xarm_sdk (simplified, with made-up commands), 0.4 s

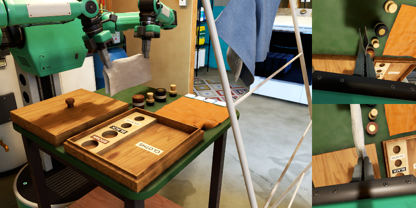R 501 -46 191, 14 26 -96, 99 -2 14, 3. L 510 160 191, 11 -26 -96, 99 -4 12, 2. Base. Camera 1243 -689 435, -58 72 -39, 78 62 -1
right.set_servo_cartesian([501.2, -46.2, 191.0, 171.8, -14.9, 90.9])
right.set_gripper_position(20)
left.set_servo_cartesian([510.4, 160.1, 190.8, 172.9, 14.6, 86.1])
left.set_gripper_position(19)
base.move(0.0, 0.0, 0.0)

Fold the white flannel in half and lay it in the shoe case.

right.set_servo_cartesian([587.5, -105.9, 185.4, 165.2, -14.6, 93.1])
right.set_gripper_position(37)
left.set_servo_cartesian([594.8, 101.6, 184.1, 165.9, 14.0, 85.1])
left.set_gripper_position(0)
base.move(-0.1, 0.0, 0.0)
